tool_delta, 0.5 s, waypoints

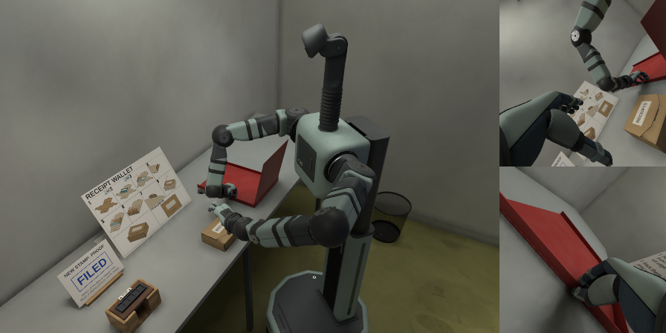R -125 1045 1298, 13 96 23, 49 -27 83, 0, tips 13 36 104, 17 46 106, 3 47 105, -10 48 102. L -118 814 890, -29 86 43, 48 52 -71, 81, tips 13 10 103, 18 -89 104, 3 -89 105, -10 -90 103. Base. Camera 1061, -2 56 83, 100 3 0

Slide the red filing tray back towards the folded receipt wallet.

R500500498500500500502t500498499i500502500m500502500r500502500 L500500500t500500500i500500500m500500501r500501500 B500500500
